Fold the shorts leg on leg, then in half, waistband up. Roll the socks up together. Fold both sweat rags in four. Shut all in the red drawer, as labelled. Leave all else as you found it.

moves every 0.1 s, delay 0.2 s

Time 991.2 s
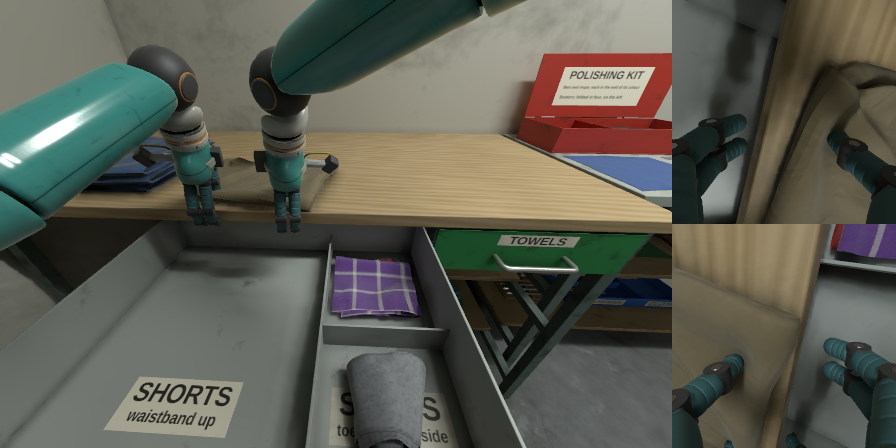C533 R477556353488592537512539409070t500456646i512542647m488543647e536476285 L438557357486593534485464592071t500547646i512459646m488459647e428520267 E500533

R501501499500500500500 L500501496501500500500
Lt500494500
hold
hold
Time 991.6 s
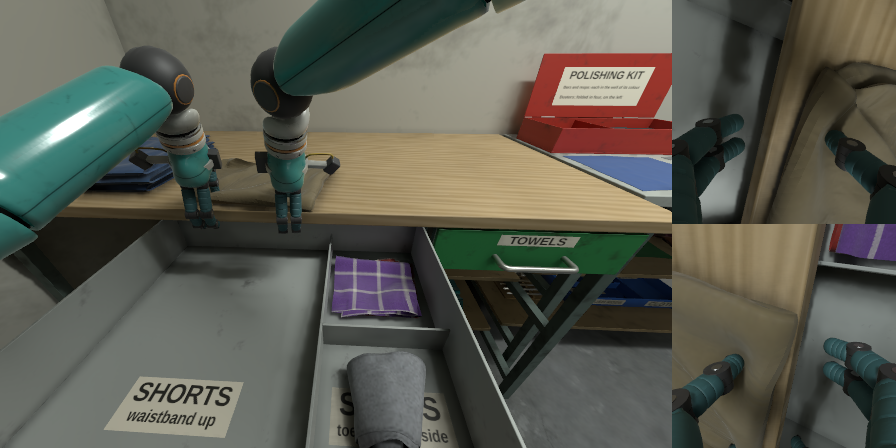C533 R478556353488592538512539409070t500456646i512542647m488543647e537475285 L438557355486592536486462592071t500545646i512457646m488457646e428523265 E500533

R500502499502500499500t500508500i500493500m500493500 L499503498503499499500t500492500i500507500m500507500
R499503497505500499500t500512500i500488500m500488500 L498504497505499499500t500488500i500512500m500512500
R498502496506500499500t500512500i500488500m500488500 L498503496506500500500t500500499i500512500m500512500
R498502496505500499500t500498500i500488500m500488500 L498503496506500500500t500502500i500512500m500512500
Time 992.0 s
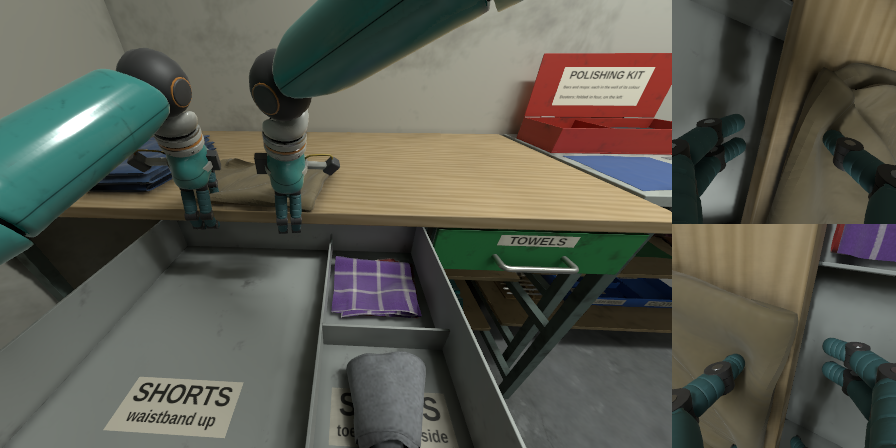C533 R478556353488591541512542410065t500457646i512540647m488540647e537475285 L438558355486591539485460590066t500543646i512460646m488460647e427524264 E500533

R498503496504500499500t500504499i500497499m500498499 L497503496505500499500t500496500i500501500m500501500
R497503496505500500500t500513497i500494498m500494498 L497501496505500500500t500486499i500504499m500504499
R497501497505500500500t500509500i500497500m500496500 L497501496506500500500t500492500i500504500m500504500
R498501496505500500500t500502500i500499500m500500501 L498502496506500500500t500492500
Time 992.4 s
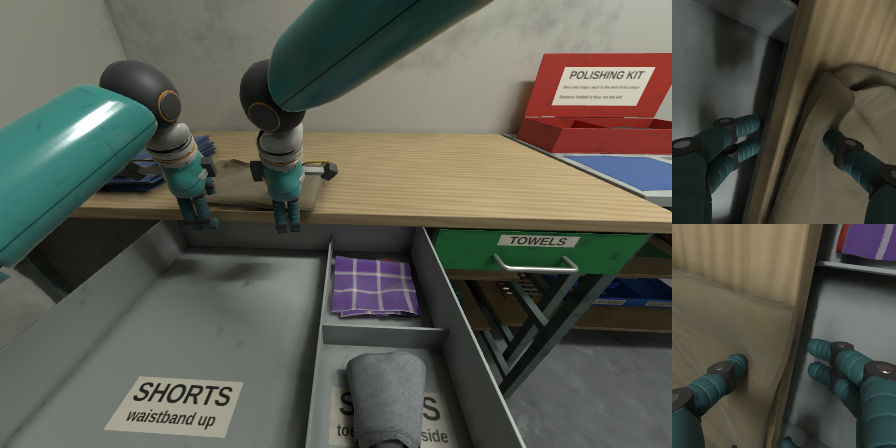C533 R477557352489587548513549414052t500460646i512528646m488529646e537472286 L437558354487588546485452586055t500542646i512470647m488470647e425528259 E500533

R497502495505500500500t500508499i500493499m500493499 L498502496506499499500t500492499i500506499m500507499
R497502496505500500500t500504500i500499500m500499500 L498501496506499499500t500499500i500501500m500501500
R497501496505500500500t500505500e495495499 L498501496506500500500t500491498i500506499m500506499
R497501496505500500500t500506499i500497500m500497500 L498501496505500500500t500496500i500499501m500498501
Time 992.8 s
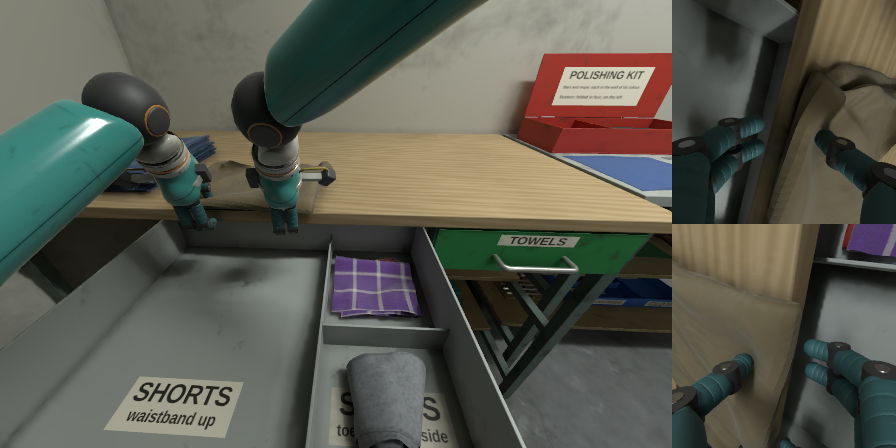C533 R476557351490583555513556418041t500466645i512524646m488524646e537470286 L436558352487583554484444581042t500535646i512476646m488476646e423532253 E500533

R497501496505500499500t500515497i500490498m500490498 L498500496505500500500t500495500
R498501497505500499500t500505500i500501501m500501501 L498501496506500500500t500495501
Rt500502500i500500501m500500501 Lt500495500m500499500
R499501498t500501501i500506501m500506501 Lt500494500
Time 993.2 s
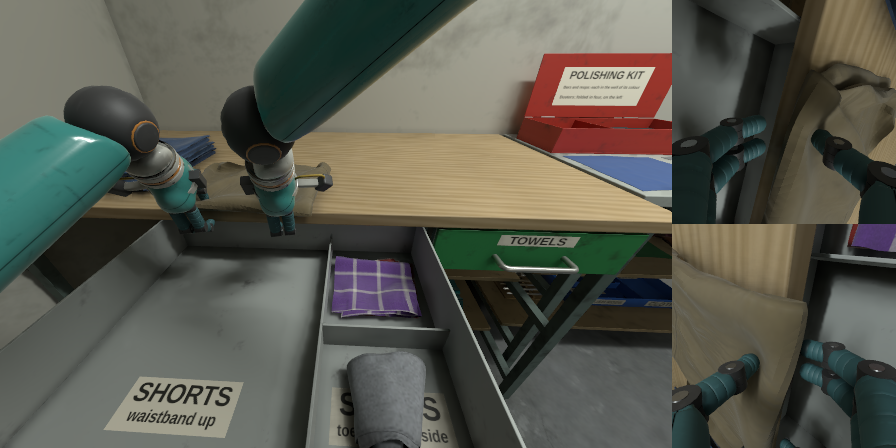C533 R475557350490578562513563423030t500472645i512519645m488519645e535469285 L435558351487578561484438576039t500532646i512476647m488476647e422535248 E500533

Rt500503500 Lt500492498i500506499m500506499
Ri500503500m500503500 L499501500t500496499i500499500m500499500
Rt500504500 Lt500496499i500499500m500499500
Rt500504500
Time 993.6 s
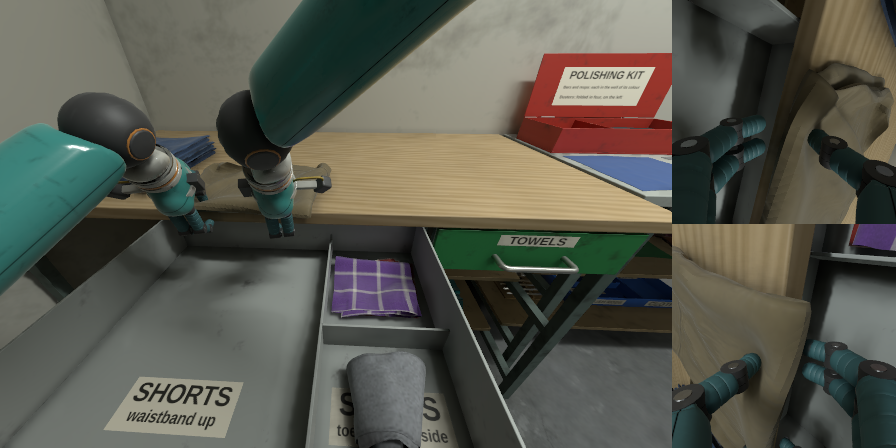C533 R475557349490577563513564424035t500472646i512524646m488524646e535469285 L435558350487577563484436575034t500528646i512478646m488478646e421536246 E500533

Rt500505500 Lt500496500
hold
Lt500495499
R500502499500499500500t500503499i500496500m500496500 Lt500498499i500504500m500504500
R500501499t500502499 Lt500499499i500505500m500505500
R500500499500499501500t500501499i500495500m500495500 L499500499i500505500e503502499
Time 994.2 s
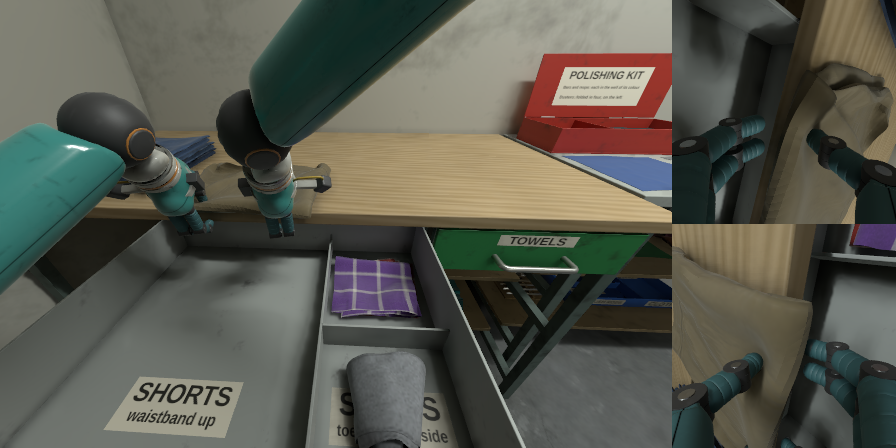C533 R475556349490577564513564425035t500473646i512524646m488525646e535469285 L435558350487577563484436575036t500528646i512475647m488475646e421536246 E500533

R499500499i500495500m500495500 L499499498t500499500i500505500m500505500
R499499499i500496500m500496500 L499498499500501500500t500499500i500505500m500505500
R499498499t500501500i500495500m500495500 L499498499t500499500i500505500m500505500
R500498499i500495500m500495500 L499498499500500500500t500499500i500505500m500505500
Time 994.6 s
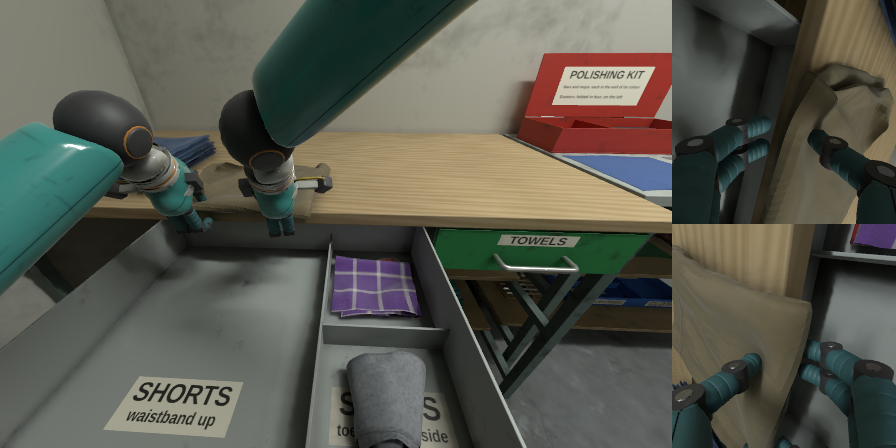C533 R475556349489576564513565425030t500472646i512519646m488519646e536468286 L435557350487577563484436575031t500530646i512481647m488481647e422537246 E500533

R500498499 L500498499i500505500m500505500
R500498499i500495500m500495500 L500498499i500505500m500505500
R500499499i500495500m500495500 L499498499i500505500m500505500
R499499499i500495500m500495500 L499499499i500505500m500505500
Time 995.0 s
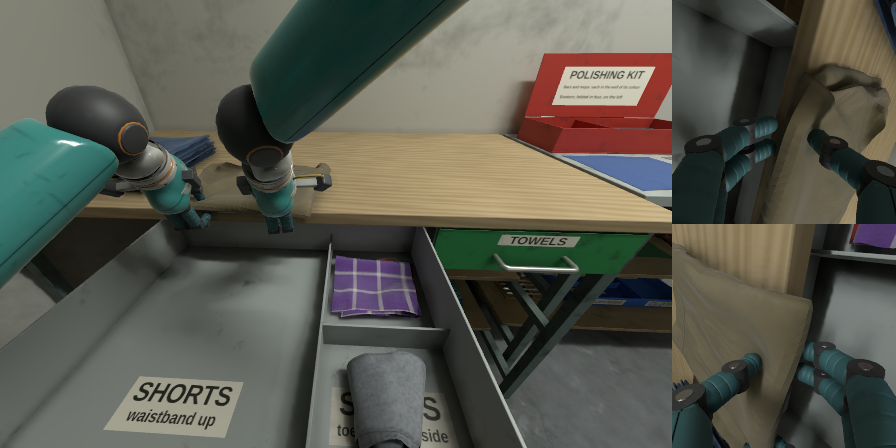C533 R475555348489576564513565425025t500472646i512514646m488514646e536467286 L435556349487577563485436575025t500529646i512487647m488487647e421536246 E500533

R499498497i500495500m500495500 L500499497i500505500m500505500
R499498495i500495500m500495500 L500499495i500505500m500505500
R500498495i500495500m500495500 L500498495i500505500m500505500
R500499495i500494500m500495500 L500498495i500506500m500506500
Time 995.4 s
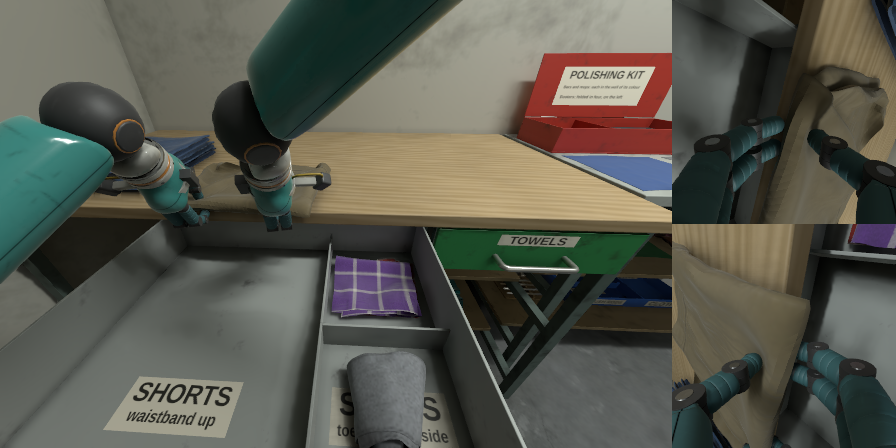C533 R474554347489576564513565425019t500472646i512509647m488509647e536466286 L434556348487577563484436575020t500529646i512493647m488492647e421537245 E500533

R500499497i500494500m500495500 L500499497i500505500m500506500
R500500498i500494500m500495500 Lt500494499i500503498m500504498
Rt500510497i500494496m500494497 Lt500485496i500509495m500509495
Rt500519494i500488493m500489494 Lt500477492i500514492m500514492
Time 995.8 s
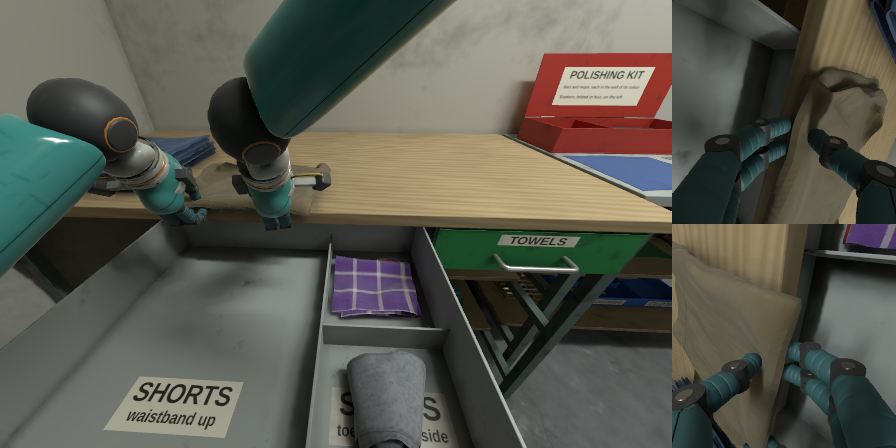C533 R474554346489576564513565425014t500472646i512503647m488503647e537465286 L434555347487577563485436575014t500529646i512498647m488497647e420537244 E500533

Rt500524491i500485491m500485491 Lt500478492i500514493m500514492
Rm500487493 Lm500513493
Lm500513493
Li500513493
Lt500480492
hold
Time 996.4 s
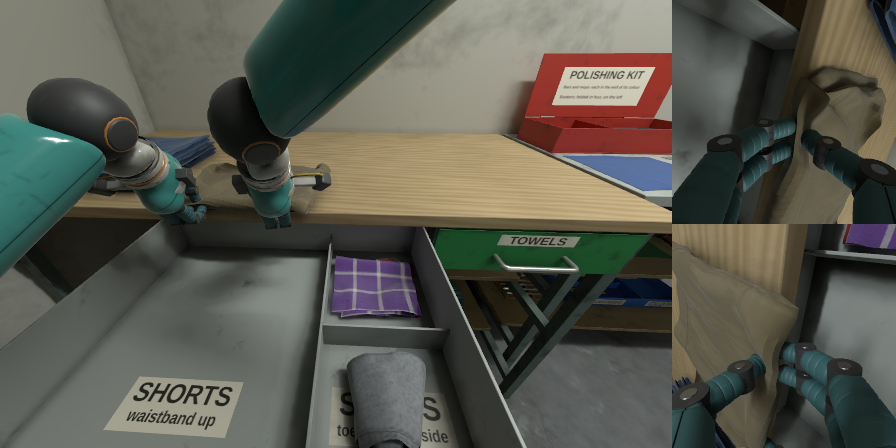C533 R474554346489576564513565425004t500478644i512499645m488499645e537465286 L434555347487577563485436575004t500523645i512502645m488501645e420537244 E500533

Le505501499
Le511503498
R500500500
hold
hold
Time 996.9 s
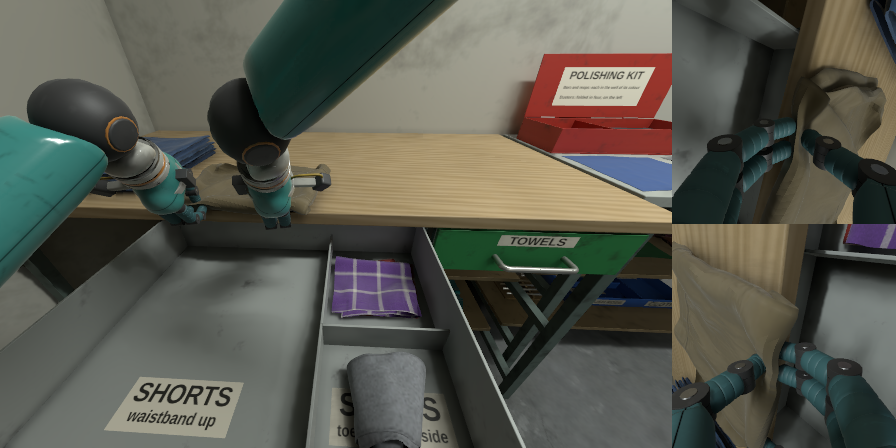C533 R474554346489576564513565425004t500478644i512499645m488499645e537466286 L434555347487577563484436575004t500523645i512502645m488501645e423538244 E500533

R500500497 L499500497
R500499493499500500500 L499499493
R499499490 L499500490e491502494
R499499487500501499500 L499500487e488501492
R500500486 L499500486e491502490
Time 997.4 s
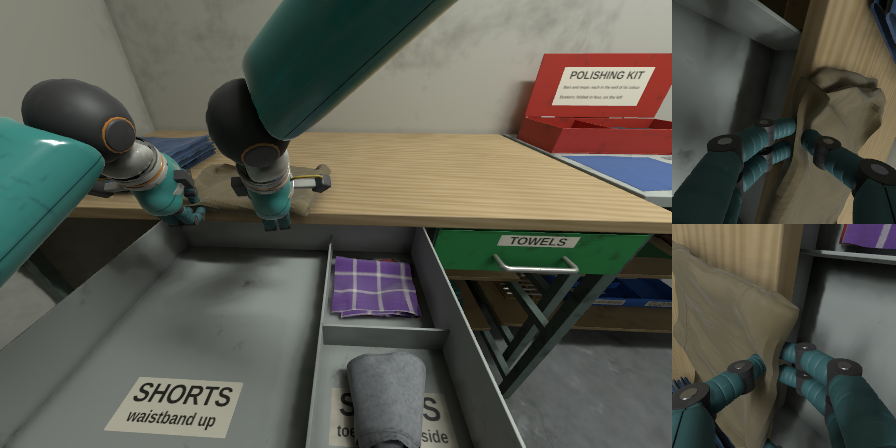C533 R474554344489577563513564425004t500478644i512499645m488499645e537465286 L434555345487577563485436575004t500523645i512502645m488501645e423539242 E500533

R500500486 L500500486
R500503486499500500500 L500503486
R500503487 L500503487
R500502490 L499502490
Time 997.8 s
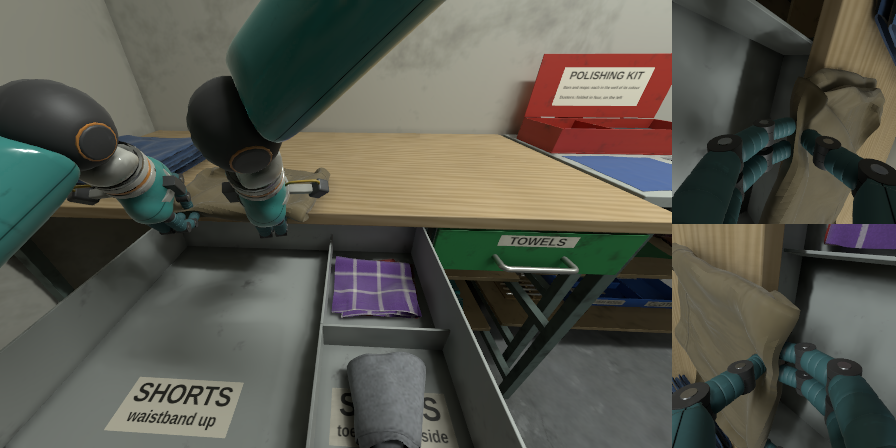C533 R474554338490577564513564425004t500478644i512499645m488499645e537463286 L434555340487577563485436575004t500523645i512502645m488501645e419540238 E500533

R500502492 L499502492
R500501496
hold
L500500500
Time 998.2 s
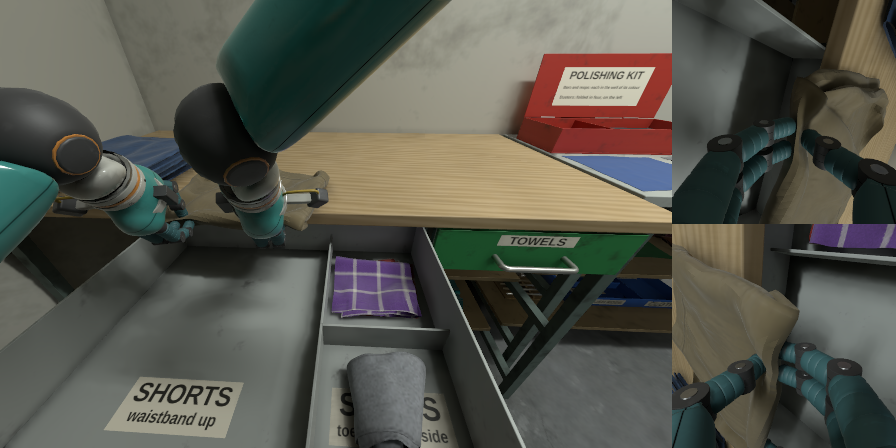C533 R474555334490577563513564424004t500478644i512499645m488499645e537463286 L434556335487577563485436575004t500523645i512502645m488501645e418541234 E500533

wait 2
R498501500 L498500500 B500499500
R496501501 L496500501 B499496500
R494500501 L494500502 B498494500
R493499501 L492500502 B498492500
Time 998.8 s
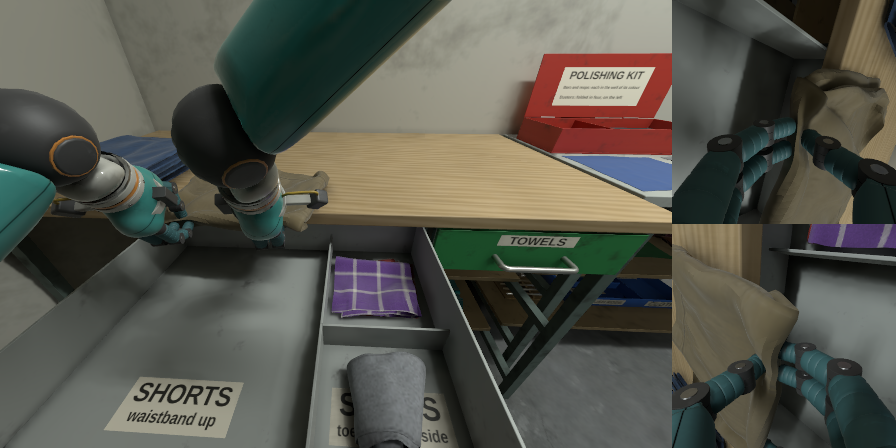C533 R474555334490577563513564424004t500478644i512499645m488499645e537463286 L433556335487577563485436575004t500523645i512502645m488501645e417541234 E500533

R490500502 L489500502 B498489500
R488501503 L488501503 B497487500
R487500503 L488500503e496499500 B496487500
R487499503 L486499503e496499500 B496486500
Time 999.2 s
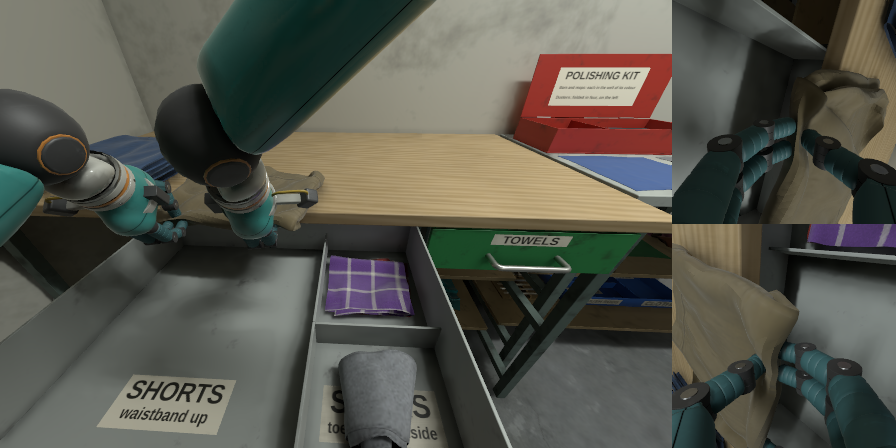C533 R471558334489577563514564424004t500478644i512499645m488499645e535468285 L431559335487577563484436575004t500523645i512502645m488501645e417543233 E500533

R485500503 L485500503 B497485500
R486500504 L486500504 B497486500
R487500504 L487500504 B497487500
R487500503 L487500503 B497487500
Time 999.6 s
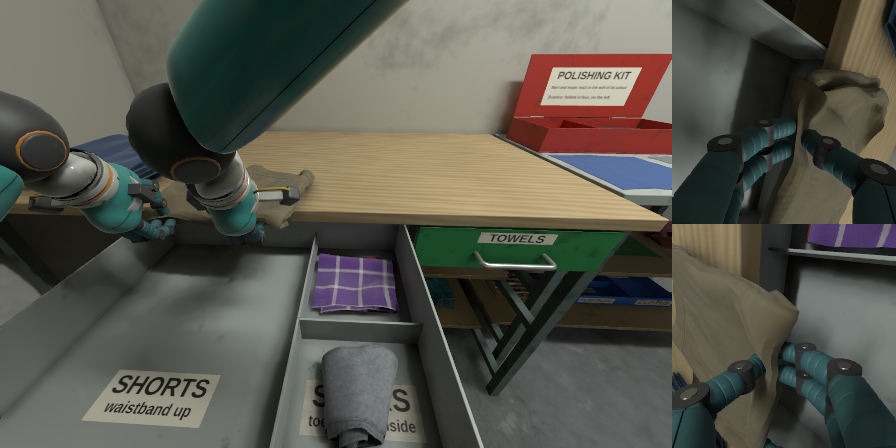C533 R462555338490577563512564424004t500478644i512499645m488499645e526468284 L422557339488577563485436575004t500523645i512502645m488501645e410540237 E500533

R488500502 L488499502 B497488500
R492499502e491501495 L491499502 B497491500
R494500502e492500496 L494500502 B498493500
R494500502e495501498 L495501501 B499495500
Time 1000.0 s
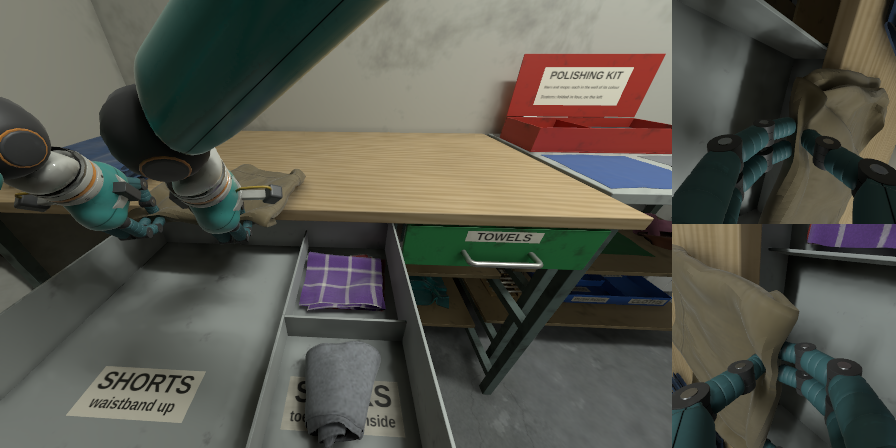C533 R458556337490577563513564424004t500478644i512499645m488499645e524471281 L418557338487577563484436575004t500523645i512502645m488501645e409539234 E500533

Re498502500 L497501501
hold
hold
hold
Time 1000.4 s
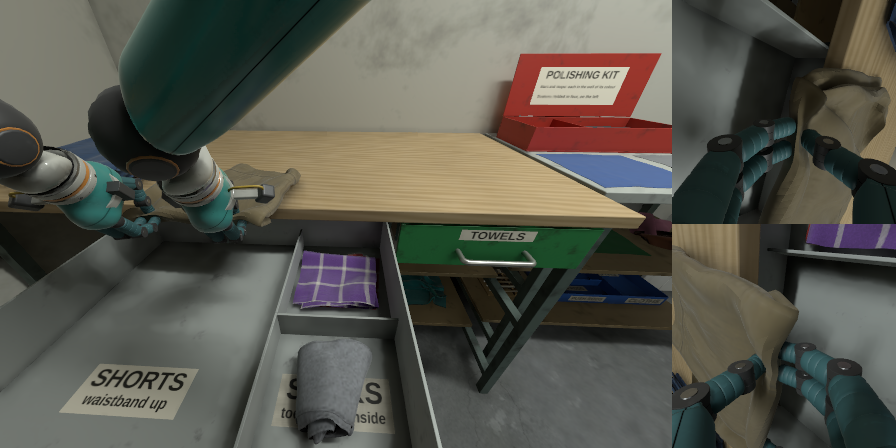C533 R457556339490577563513564424004t500478644i512499645m488499645e522472282 L417557341487577563484436575004t500522645i512502645m488501645e409539236 E500533

hold
hold
R499502496 L499502496
R498504491 L498504491e490499491
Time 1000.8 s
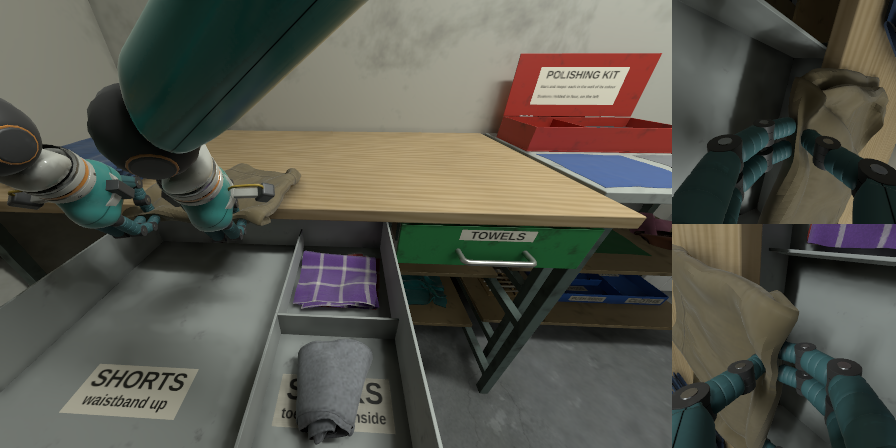C533 R457556339490577563513564424004t500478644i512499645m488499645e523471282 L417557341487577563485436575004t500522645i512502645m488501645e409539236 E500533

R497507486 L497507487e484498486
R497508483 L497509483e487500483
R497510482 L497510482e494504480
R498510482 L497510482
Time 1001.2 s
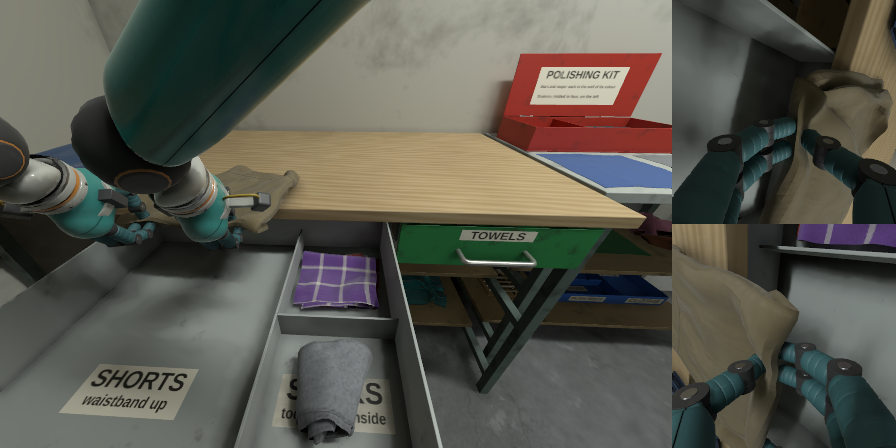C533 R456558335490577563513564424004t500478644i512499645m488499645e522472281 L416559337487577563485436575004t500523645i512502645m488501645e406539233 E500533

R498511482 L498511483
R499512483 L499512483
R500513484 L499513483
R500513483 L499513484m500513493
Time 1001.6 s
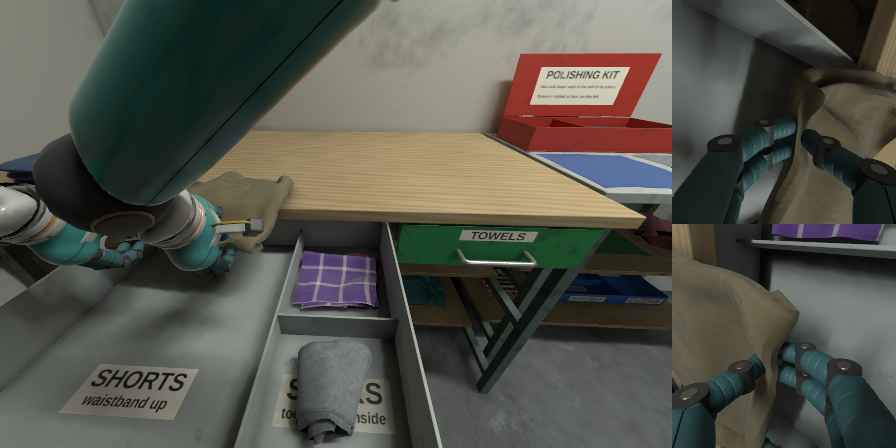C533 R455563327489577563513564424003t500478644i512499645m488499645e520473280 L415564329487577563485436575004t500522645i512502645m488501645e404540224 E500533

R499514484 L499514484
R499514484 L499514484e503504481
R500513484 L499513484
R500512483 L500512484
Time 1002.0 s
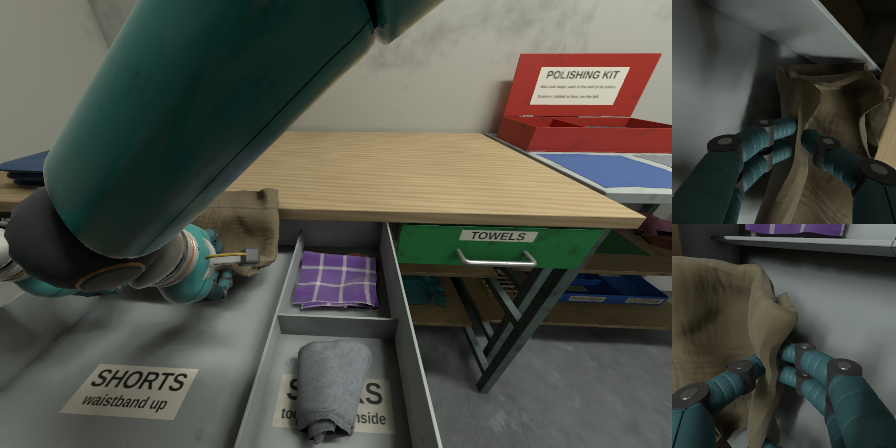C533 R455569321490577563513564424003t500478644i512499645m488499645e519477279 L415570322487577563484436575004t500522645i512502645m488501645e403542216 E500533

R500511483499500500500 L500512483498500500500
R499511482498500500500 L499511482
R499510482497500500500 L499510482498500500500
R500509482 L499510482497500500500e502501485
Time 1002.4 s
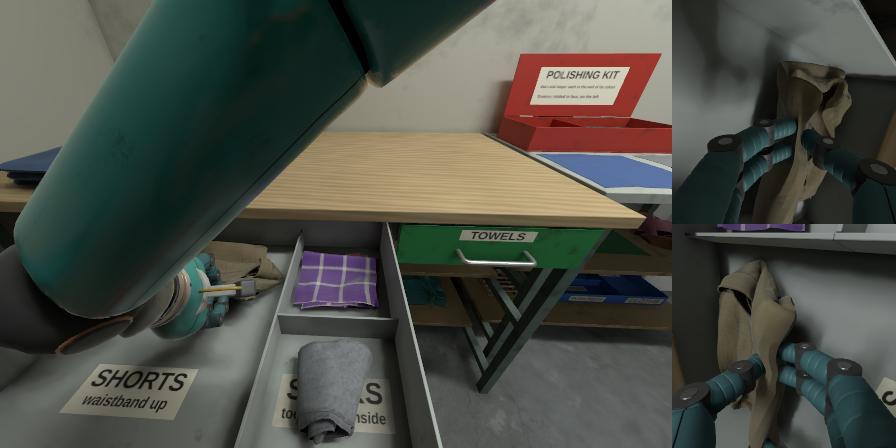C533 R455574313489578562513563423003t500478644i512499645m488499645e518480277 L414575314487578562484437576004t500522645i512502644m488501645e403543208 E500533

R500507485498500500500 L500507486
R500505489 L500505489499500500500
R500502495 L500502494499500500500
R500501498
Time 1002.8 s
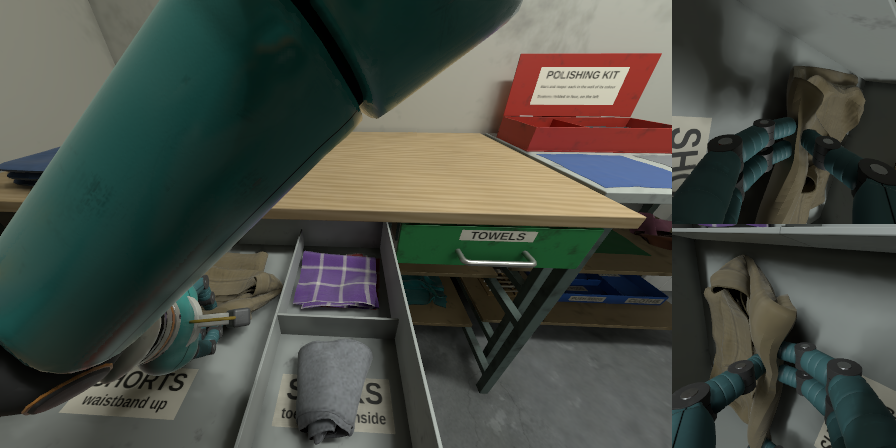C533 R454578306489580560513561421003t500478644i512499645m488499645e517483276 L414579307487579560485439578004t500522645i512502645m488501645e404543202 E500533

hold
hold
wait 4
R500496503 L500497504
R500492507 L499493507
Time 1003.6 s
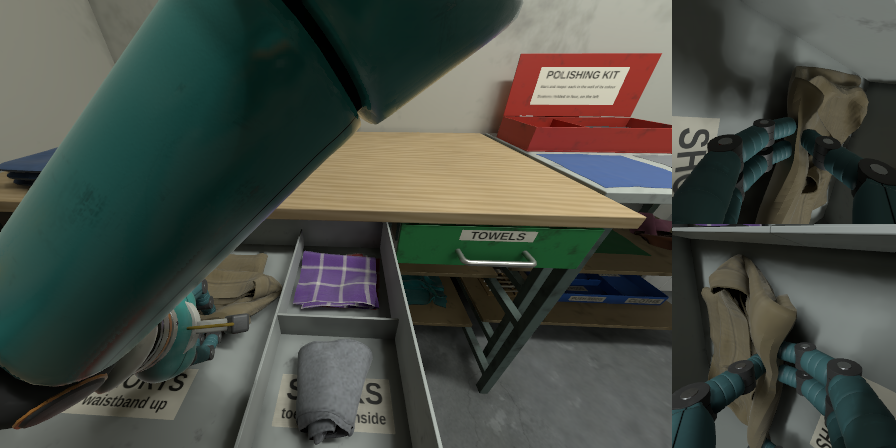C533 R454578305489580559513560421003t500479644i512499645m488499645e517483276 L414579306487580559485440578004t500522645i512502645m488501645e403543201 E500533

R499488512499500500500e502488504 L499488511
R499485514e503486505 L500485514499500500500
R500483516499500500500e505487505 L500483516
R500484516e505488505 L499484516
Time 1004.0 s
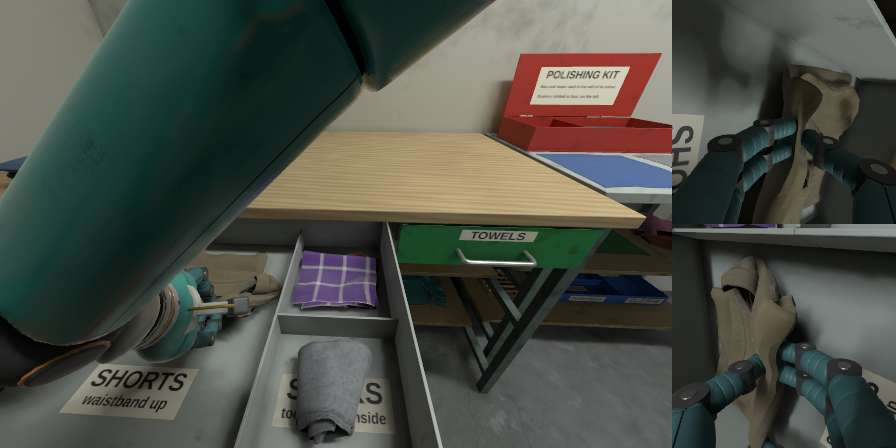C533 R454574309489580559513560421003t500479644i512499645m488499645e517480277 L414575310487580559485440578004t500522645i512502645m488501645e403542204 E500533

R500484516 L499484516499500501500
R500485515499500500500 L500484515
R500483517499500500500 L500482516499500500500
R500484516498500500500 L500484516
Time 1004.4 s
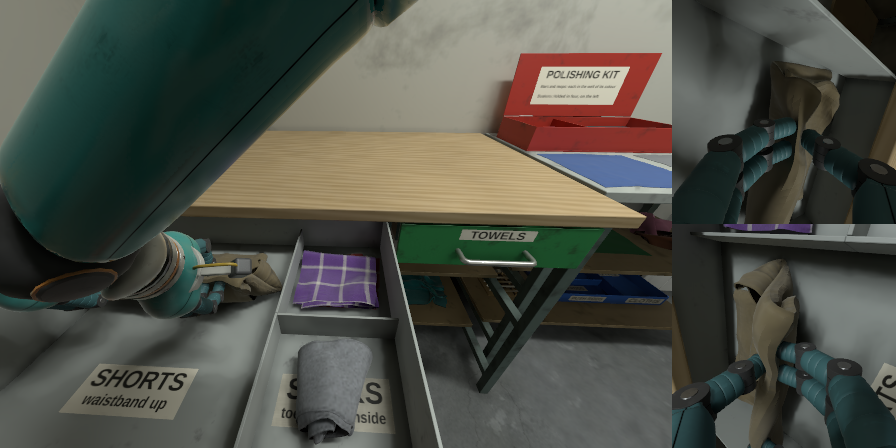C533 R453567315489581558513559420003t500479644i512499645m488499645e518475278 L413568317487581557486441580004t500522645i512502645m488501645e400541213 E500533

R500484516498500500500 L500485516498499500500e503496523
R500484517498500501500 L500484516498499500500
R501485516 L501483517498500500500
R501485516498500500500t500519493 L500484516498500500500
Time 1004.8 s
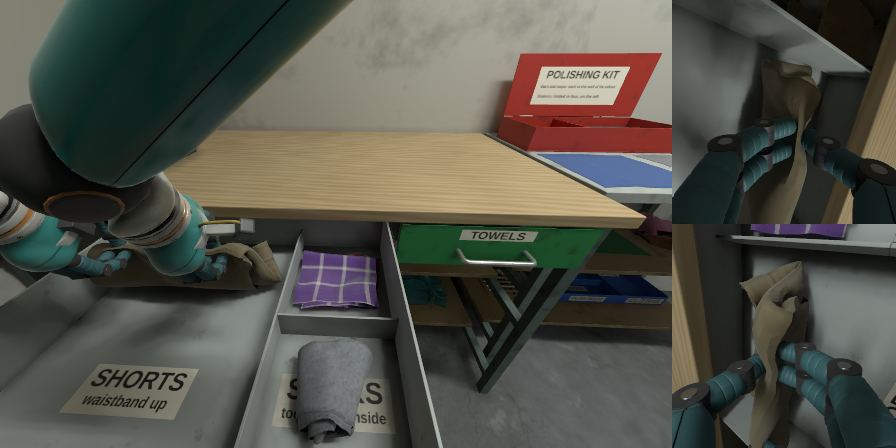C533 R454560323489582556513557419003t500479644i512499645m488499645e521471281 L414561324486582555485443581004t500522645i512502645m488501645e401539223 E500533

R500483515 L500483515498500500500
R500482515498500500500 L500483514498500500500e495488523
R501482514497500500500m500487493 L501482513497500500500e490483524
R501482513497500500500i500486493 L500482512497500500500
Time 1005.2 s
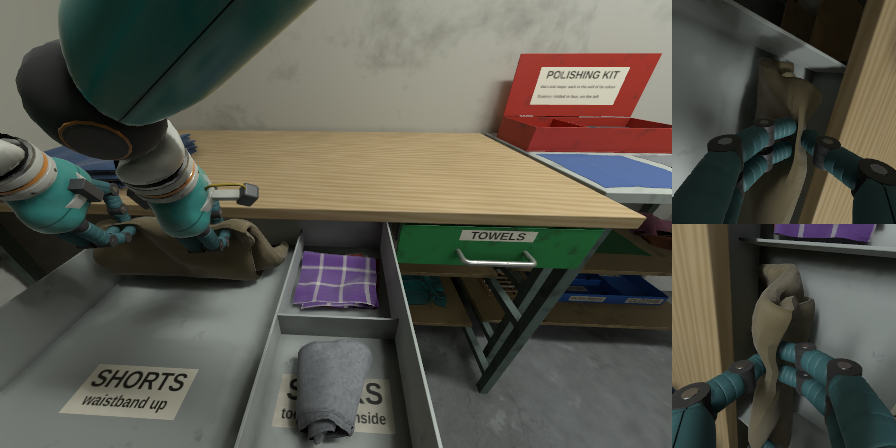C533 R454552330488584553512554417003t500479644i512499645m488499645e524467282 L414553332486584553485446583003t500522645i512502645m488501645e401534236 E500533

R500485510497500500500 L500484510498500500500
R501490507 L500489507498500500500
R500494503
L500498501
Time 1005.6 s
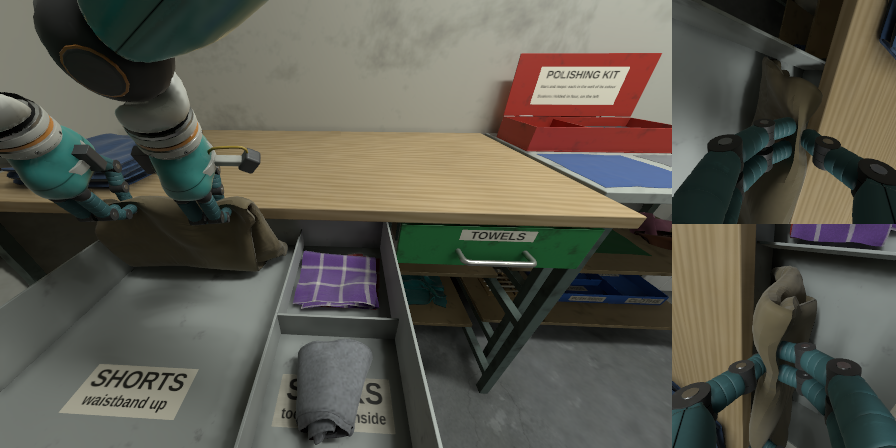C533 R454546334489586549512550414003t500479644i512499646m488499645e525465283 L414547336486586549485449585003t500522645i512502645m488501645e399529244 E500533

hold
hold
hold
hold
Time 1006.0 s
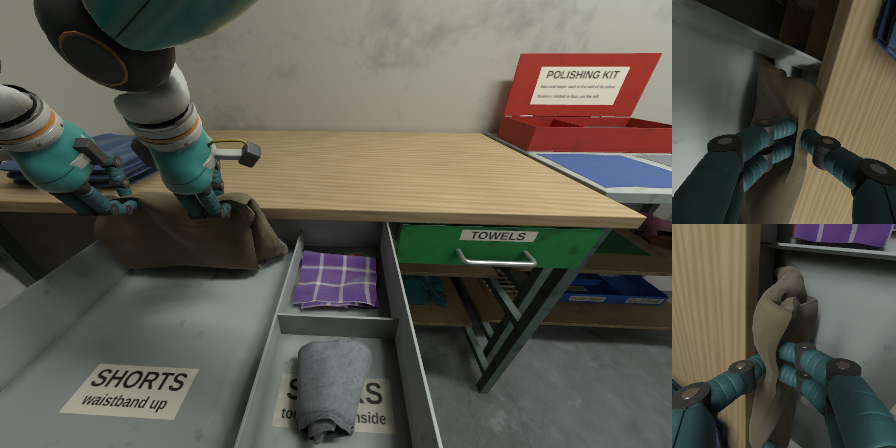C533 R454545335488586549512550414003t500479644i512499646m488499645e525465283 L414547336486586549485449585003t500522645i512502645m488501645e399529245 E500533

Rt500519492
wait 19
Le512508501
Le523514501
Le527514501
Le526511502
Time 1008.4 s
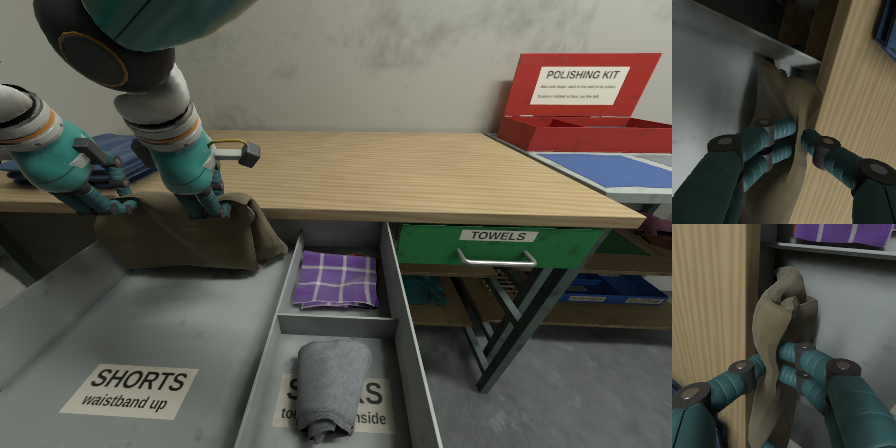C533 R454545335488586549512550415003t500479644i512499646m488499645e525465283 L414546336486586549485449585003t500522645i512502645m488501645e401530245 E500533

Le518508501
hold
hold
hold
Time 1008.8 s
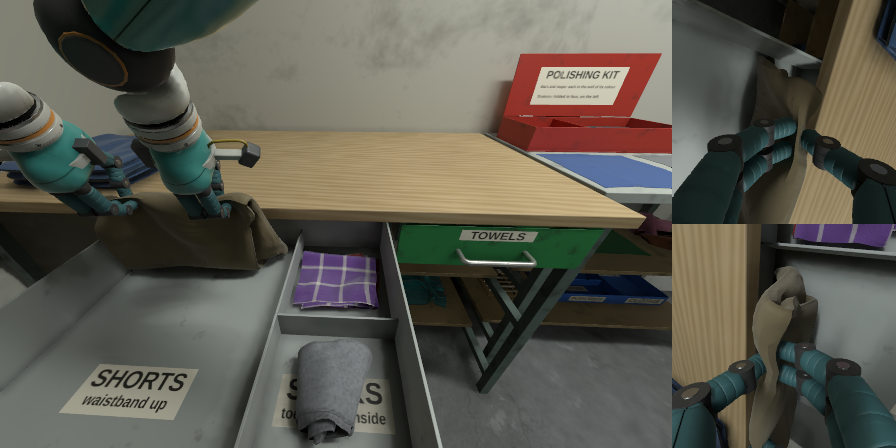C533 R454545335488586549512550414003t500479644i512499646m488499645e525465283 L414547336486586549485449585003t500522645i512502645m488501645e411535245 E500533

hold
hold
hold
hold
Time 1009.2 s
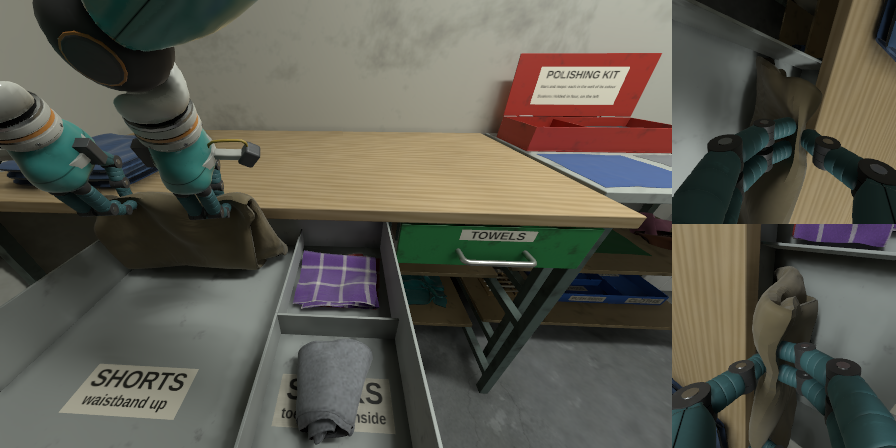C533 R454545335488586549512550415003t500479644i512499646m488499645e525465283 L414547336486586549485449585003t500522645i512502645m488501645e411535245 E500533

hold
R501503497 L500503497
R501507493 L500506493e493502490
R501511489501500500500 L500510488501500500500e486502484
R500513486502500500500 L500512486502500500500e483502479
R500515484503500500500 L500515485502500500500e483503477
R501514484 L500514485503500500500e482501477
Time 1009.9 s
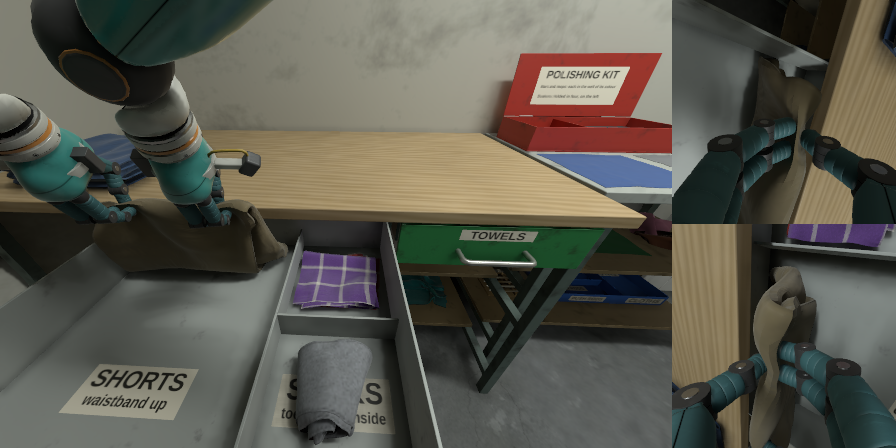C533 R455548332488586550512551415003t500479644i512499646m488499645e525465283 L414549333486586550485449585003t500522645i512502645m488501645e408536241 E500533

R501515484502500499500 L501515484e483500477
R500514485502500499500 L500514485502500499500e490502478
R500514484 L500515485
R500515484501500500500e494505497 L500516484501500500500
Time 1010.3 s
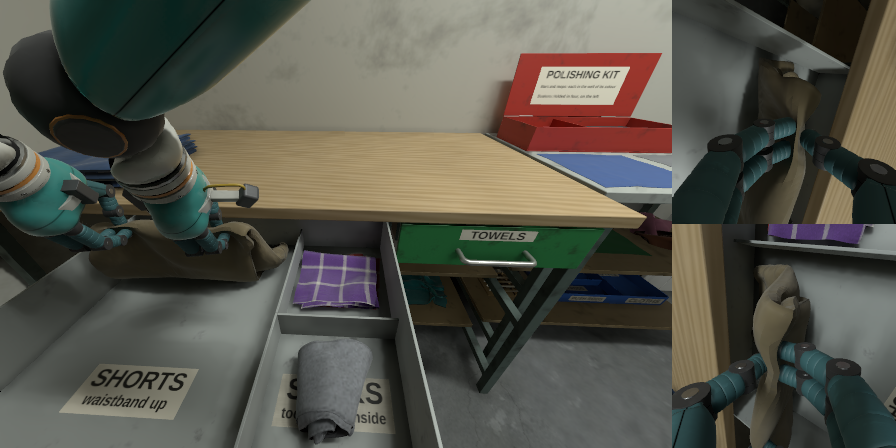C533 R454554325489584553512554417003t500479644i512499646m488499645e523467282 L414555326486584552485446583003t500522645i512502645m488501645e399536231 E500533

R500515485e493505496 L500514485
R500514485501500500500 L499514485501500500500
R500515485501500500500 L500515485
R500515484501500500500 L500515484501500500500
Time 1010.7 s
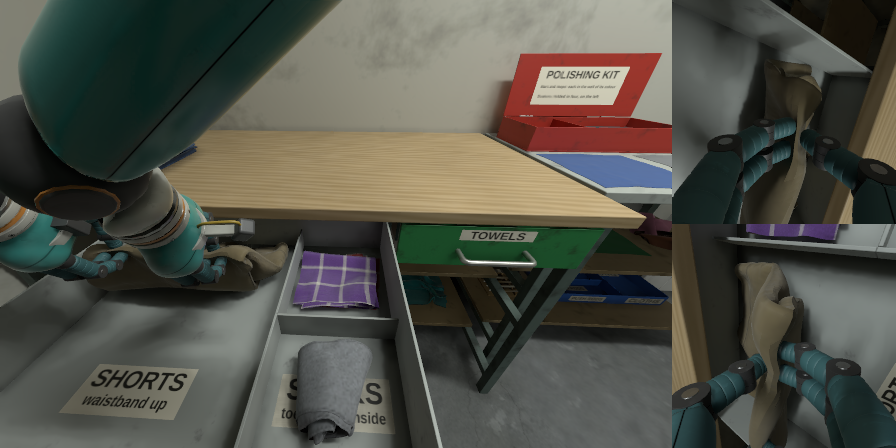C533 R454561319489583554513556418003t500479644i512499645m488499645e522470281 L414562320486583554485444582003t500522645i512502645m488501645e400539222 E500533

R500514484501500500500 L500514484502500500500
R500514484 L500514485
R500514484501500499500 L500514485e503504480
R500514484 L499514484e504503480
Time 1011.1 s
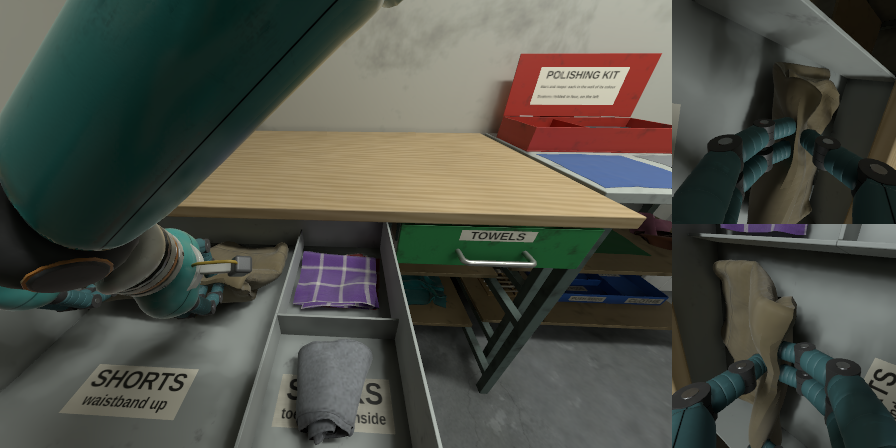C533 R454568312489582556512557419003t500479644i512499645m488499645e520474280 L414569313486582556485443581003t500522645i512502645m488501645e400540213 E500533

R500513485 L499515484
R500513484 L500513485
R500515483 L500515483
R500513484 L500513484
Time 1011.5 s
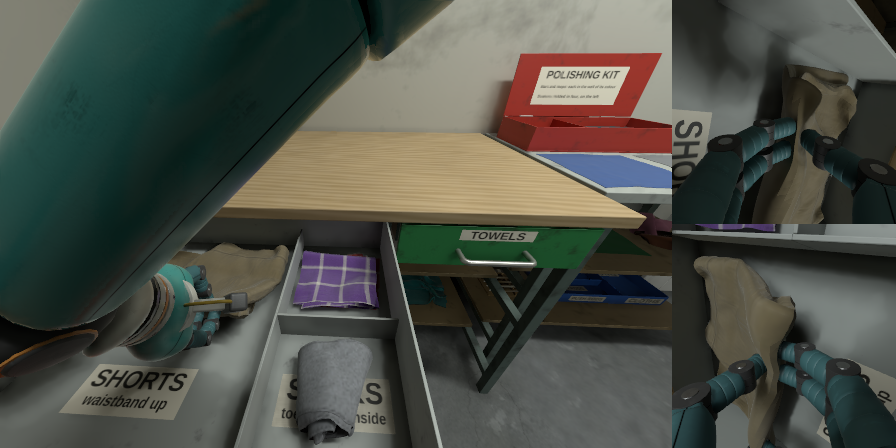C533 R454573306489582557513558419003t500479644i512499645m488499645e517478278 L414575307486582556485442580003t500522645i512502645m488501645e401541204 E500533

R500510487 L500510488
R500507491 L500508491
R500504495
hold
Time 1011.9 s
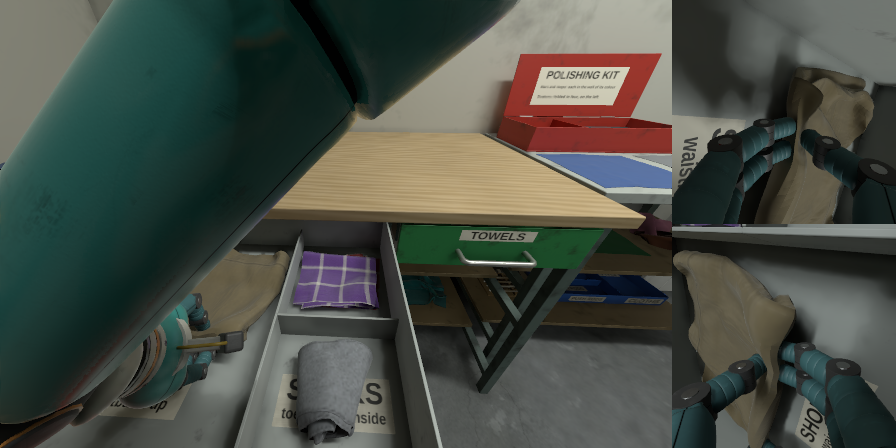C533 R454579299489582556513557419003t500479644i512499645m488500645e516482276 L414580300486582556485442580003t500522645i512502645m488501645e401541197 E500533

L500500500
hold
Le504502499
Le511506497
Le518509496
